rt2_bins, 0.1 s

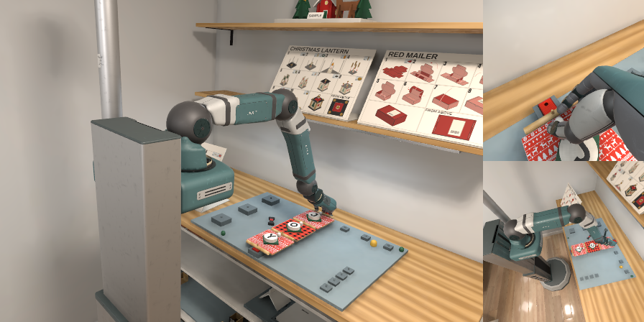R 749 -2 946, 45 53 -72, 62 -77 -18, 8, tips 15 30 125, 15 63 125, 7 44 74. Base. Camera -484 -718 1582, 68 66 -30, 71 -70 5

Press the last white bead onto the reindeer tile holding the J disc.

0 128 128 126 128 128 128 234 128 128 128 128 128 128 128 128 128 128 128 128
